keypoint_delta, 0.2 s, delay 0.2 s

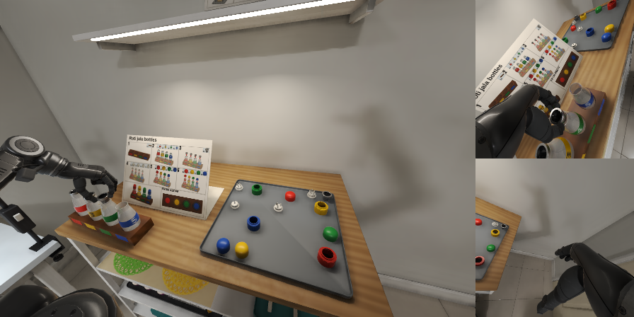R 375 101 112, 0 100 0, 64 0 77, 96, tips 15 -12 123, 21 106 124, 4 106 125, -13 107 122, -28 104 102. L -483 359 444, 0 100 0, -81 0 -59, 28, tips 15 -24 124, 24 -67 125, 6 -68 125, -10 -43 56, -22 -42 51. Base. Camera 510, -4 49 87, 100 7 0

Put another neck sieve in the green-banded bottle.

R500500500500500499500500499t500500500 L500515499511501509488501492t501486497i499507498m500507498r500501500l501501501 B500500500
